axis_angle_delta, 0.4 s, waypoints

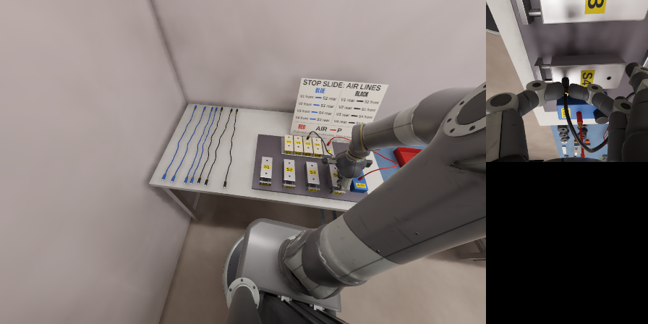R 425 -179 895, 2 -18 -98, 100 -1 2, 5, tips 0 -17 159, 30 94 176, 0 11 161, -30 95 176. Base. Head 13 57. Camera 8 172 1546, 53 12 -84, 22 -98 0

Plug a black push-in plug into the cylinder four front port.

position: 0.0 0.0 0.0; rotation: 0.02 -0.98 0.19 0.1; gripper: 0.8; thumb: 0.0 -0.3 0.0; index: 0.0 0.0 0.0; middle: 0.0 0.2 0.0; ring: 0.0 -0.1 0.0
base: 0.0 0.0 0.0
